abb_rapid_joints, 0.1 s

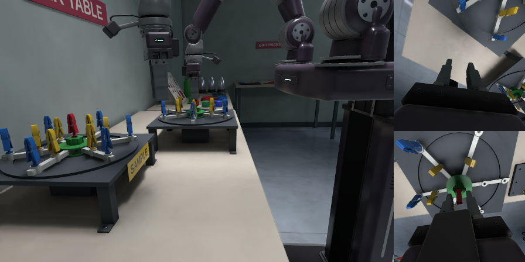R joints -2 19 33 96 1 32 3, 434 -171 179, 0 1 -100, -1 -100 -1, 33. L joints 6 5 62 58 0 56 -164, 474 233 234, -1 0 -100, 37 -93 0, 36. Torso joints 729. Base. Camera 347 750 291, 9 -96 -27, -100 -8 -3
T_ROB_R: MoveAbsJ [-2.5,18.6,33.3,95.7,0.8,32.0,2.6], vmax, fine, tool0;
T_ROB_R: g_MoveTo 32.9;
T_ROB_L: MoveAbsJ [6.2,4.7,61.7,57.9,0.1,56.1,-164.3], vmax, fine, tool0;
T_ROB_L: g_MoveTo 36.4;
Set_torso [728.6];
Set_base [0.0,0.0,0.0];

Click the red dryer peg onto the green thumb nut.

T_ROB_R: MoveAbsJ [-2.5,18.7,33.3,95.6,0.8,32.1,2.6], vmax, fine, tool0;
T_ROB_R: g_MoveTo 39.8;
T_ROB_L: MoveAbsJ [6.2,4.7,61.7,57.9,0.1,56.0,-164.3], vmax, fine, tool0;
Set_base [0.1,0.1,0.0];
